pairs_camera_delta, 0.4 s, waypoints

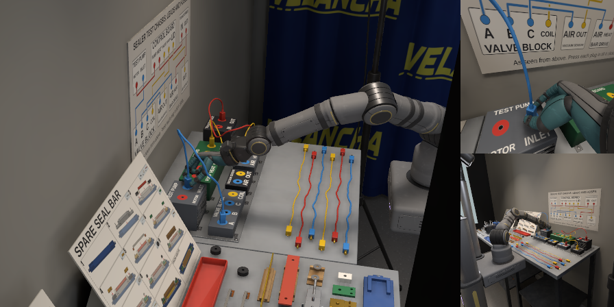R -109 72 1795, -58 81 -9, -63 -38 67, 11, tips 15 22 104, 13 55 105, 5 38 55. Base. Camera 969, 3 -90 -44

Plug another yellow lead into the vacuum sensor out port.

position x=+7 y=-11 z=+0 rotation rx=+0.0 ry=+0.0 rz=+0.1 grip=+1 thumb thumb_x=-1 thumb_y=-1 thumb_z=+0 index index_x=+0 index_y=+1 index_z=+0 middle middle_x=+0 middle_y=+0 middle_z=+5 | base forward=+0 left=+0 turn_left=+0.0
